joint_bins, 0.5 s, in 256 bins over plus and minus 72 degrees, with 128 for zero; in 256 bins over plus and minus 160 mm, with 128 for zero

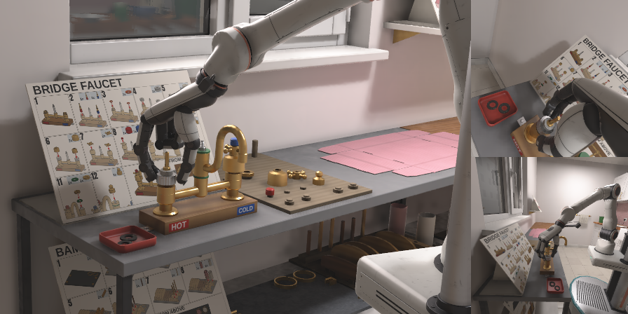R joints -41 13 107 0 27 -17, 510 433 113, -1 0 -100, 71 71 -1, 42, tips 22 35 177, 34 98 178, 9 98 178, -14 57 94, -30 56 84. Torso joints 407. Base. Camera -927 921 559, 88 -39 -26, -39 -92 4

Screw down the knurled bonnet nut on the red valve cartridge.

137 135 119 168 151 42 78 128 128 128 128 128 128 128 128 128 128 128 128 128 128 128 128 128 128 128
